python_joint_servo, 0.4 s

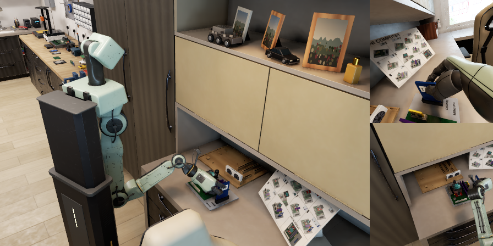R joints 34 -8 125 -36 -71 100, 428 -362 116, 64 -36 -67, -49 -87 0, 0, tips 21 46 148, 29 65 151, 2 65 149, -14 52 67. Torso joints 581. Base. Camera -702 -895 1148, 73 49 -47, 56 -83 1
arm.servo_j([0.590, -0.147, 2.180, -0.624, -1.237, 1.737])
arm.gripper.move(0.000)
arm.move_thumb(0.021, 0.046, 0.148)
arm.move_index(0.029, 0.065, 0.151)
arm.move_middle(0.002, 0.065, 0.149)
arm.move_ring(-0.014, 0.052, 0.067)
torso.move(0.581)
base.move(0.000, 0.000, 0.000)

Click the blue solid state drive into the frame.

arm.servo_j([0.589, -0.141, 2.189, -0.614, -1.271, 1.722])
arm.move_thumb(0.025, 0.085, 0.128)
arm.move_index(0.026, 0.042, 0.140)
arm.move_middle(0.007, 0.048, 0.139)
